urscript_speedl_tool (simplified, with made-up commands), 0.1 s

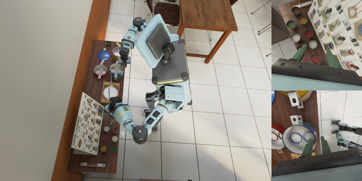R 29 1467 1037, 0 100 0, 100 0 10, 28. L -84 1420 487, -29 88 -37, -78 1 62, 67. Base. Camera 1586, 9 88 47, 100 -10 0

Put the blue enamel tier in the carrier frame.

right: speedl(in_tool([0.000, 0.000, 0.000, 0.00, 0.00, 0.00]), a=5)
right: rq_move(191)
left: speedl(in_tool([0.007, -0.022, 0.024, -0.32, 0.20, 0.58]), a=5)
left: rq_move(100)
set_base([0.000, 0.000, 0.00])
